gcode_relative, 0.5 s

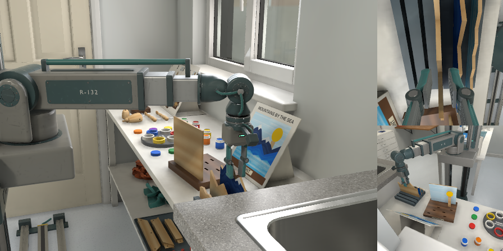R 561 -220 143, 0 0 -100, -100 4 0, 22. Camera 101 -1089 562, 33 90 -28, 94 -35 0

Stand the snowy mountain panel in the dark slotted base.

G91 G1 X0.2 Y-0.2 Z-16.6
